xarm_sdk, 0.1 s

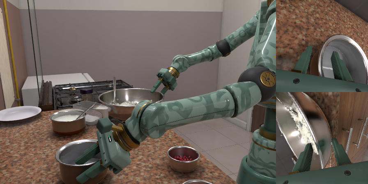R 530 58 975, 38 66 -65, -33 -56 -76, 41. L 463 711 957, 71 36 -60, 63 -70 32, 42. Camera 115 1116 1282, 42 -87 -25, -90 -43 -1
right.set_servo_cartesian([529.8, 57.7, 975.0, -130.7, 0.0, -30.1])
right.set_gripper_position(320)
left.set_servo_cartesian([463.2, 710.9, 957.1, 151.7, -47.0, 63.5])
left.set_gripper_position(323)

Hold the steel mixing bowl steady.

right.set_servo_cartesian([529.4, 57.0, 975.9, -130.6, 0.0, -30.2])
left.set_servo_cartesian([463.0, 710.9, 958.4, 151.6, -47.1, 63.5])
